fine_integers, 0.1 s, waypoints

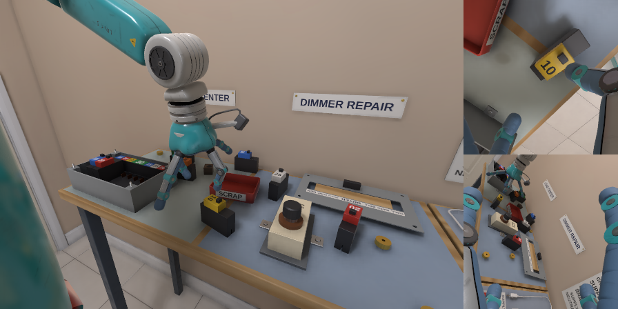R 402 -236 1166, 3 100 -7, 100 -3 4, 126, tips 0 -73 123, 72 0 123, 0 72 123, -72 0 123. L 327 369 958, 15 5 -99, 24 -97 -1, 63, tips 0 38 123, 98 0 106, 0 -38 123, -98 0 107. Base. Head 48 22. Camera 138 69 1151, 62 69 -37, 74 -67 0
40240,-23620,116605,-12643,-12789,-12305,12610,0,-7257,12321,7237,0,12328,0,7238,12328,-7237,0,12328,32716,36916,95832,-30776,-3754,-2434,6298,0,3828,12312,9808,0,10634,0,-3810,12287,-9805,0,10661,0,0,0,8392,3822

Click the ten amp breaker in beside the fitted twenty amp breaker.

40218,-23629,116626,-12633,-12797,-12311,12610,0,-7253,12323,7235,0,12329,0,7235,12329,-7235,0,12329,33336,34947,95746,-31044,-2294,-2736,6226,0,3836,12309,9761,0,10691,0,-3801,12294,-9749,0,10684,-70,-2,8,8361,3830
